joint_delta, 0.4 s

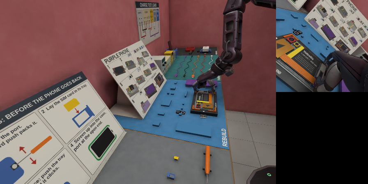R joints 15 114 -80 129 7 -47 141, 209 -493 827, 0 0 -100, 50 -87 0, 26, tips 13 13 91, 13 66 91, 5 37 55, -9 35 48, -18 35 44. Torso joints 637. Base. Camera 828 -134 1201, -49 -75 -45, -79 60 -12

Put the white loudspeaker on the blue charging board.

R500500500499499501500496t500501500i500499500m500500500r500500500l500500500
